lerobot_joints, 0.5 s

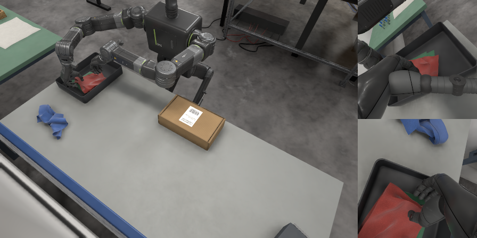R joints 78 55 -64 92 72 -96 49, 504 -321 893, -43 13 -89, 85 -26 -45, 34, tips 15 22 124, 21 71 125, 4 72 125, -13 71 122, -28 74 109. L joints 99 -1 -86 86 92 -57 2, 395 -211 957, 0 0 -100, -8 100 0, 67, tips 107 15 71, 21 -68 125, 4 -68 125, -13 -68 122, -28 -70 109. Torso joints 232. Base. Camera 1019 671 1883, -51 -31 -80, -55 83 3
{"right_j1.pos": 78.3, "right_j2.pos": 54.8, "right_j3.pos": -63.7, "right_j4.pos": 91.9, "right_j5.pos": 72.4, "right_j6.pos": -95.5, "right_j7.pos": 49.4, "right_grip.pos": 36, "right_thumb_x.pos": 15.2, "right_thumb_y.pos": 22.2, "right_thumb_z.pos": 124.3, "right_index_x.pos": 21.0, "right_index_y.pos": 71.2, "right_index_z.pos": 124.7, "right_middle_x.pos": 4.0, "right_middle_y.pos": 71.7, "right_middle_z.pos": 125.3, "right_ring_x.pos": -12.6, "right_ring_y.pos": 71.3, "right_ring_z.pos": 121.6, "right_little_x.pos": -27.6, "right_little_y.pos": 74.0, "right_little_z.pos": 108.9, "left_j1.pos": 99.3, "left_j2.pos": -1.1, "left_j3.pos": -86.0, "left_j4.pos": 85.6, "left_j5.pos": 92.5, "left_j6.pos": -57.2, "left_j7.pos": 1.7, "left_grip.pos": 70, "left_thumb_x.pos": 107.0, "left_thumb_y.pos": 14.6, "left_thumb_z.pos": 71.0, "left_index_x.pos": 21.2, "left_index_y.pos": -67.6, "left_index_z.pos": 125.0, "left_middle_x.pos": 3.9, "left_middle_y.pos": -67.6, "left_middle_z.pos": 125.4, "left_ring_x.pos": -12.7, "left_ring_y.pos": -67.8, "left_ring_z.pos": 121.7, "left_little_x.pos": -27.6, "left_little_y.pos": -69.6, "left_little_z.pos": 108.9, "t1.pos": 232.5, "forward.pos": 0.0, "left.pos": 0.0, "turn_left.pos": 0.0}

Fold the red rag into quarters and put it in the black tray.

{"right_j1.pos": 78.3, "right_j2.pos": 55.1, "right_j3.pos": -63.6, "right_j4.pos": 92.5, "right_j5.pos": 72.1, "right_j6.pos": -95.2, "right_j7.pos": 49.4, "right_grip.pos": 36, "right_thumb_x.pos": 15.4, "right_thumb_y.pos": 21.8, "right_thumb_z.pos": 124.1, "right_index_x.pos": 21.0, "right_index_y.pos": 71.5, "right_index_z.pos": 125.7, "right_middle_x.pos": 4.0, "right_middle_y.pos": 72.1, "right_middle_z.pos": 125.0, "right_ring_x.pos": -12.7, "right_ring_y.pos": 71.5, "right_ring_z.pos": 121.5, "right_little_x.pos": -27.6, "right_little_y.pos": 74.2, "right_little_z.pos": 108.9, "left_j1.pos": 99.3, "left_j2.pos": -1.1, "left_j3.pos": -86.0, "left_j4.pos": 85.6, "left_j5.pos": 92.5, "left_j6.pos": -57.2, "left_j7.pos": 1.7, "left_grip.pos": 70, "left_thumb_x.pos": 106.4, "left_thumb_y.pos": 16.5, "left_thumb_z.pos": 70.8, "left_index_x.pos": 21.2, "left_index_y.pos": -67.5, "left_index_z.pos": 125.0, "left_middle_x.pos": 4.1, "left_middle_y.pos": -67.9, "left_middle_z.pos": 125.5, "left_ring_x.pos": -12.9, "left_ring_y.pos": -68.0, "left_ring_z.pos": 121.3, "left_little_x.pos": -27.3, "left_little_y.pos": -69.5, "left_little_z.pos": 108.8, "t1.pos": 232.5, "forward.pos": 0.0, "left.pos": 0.0, "turn_left.pos": 0.0}
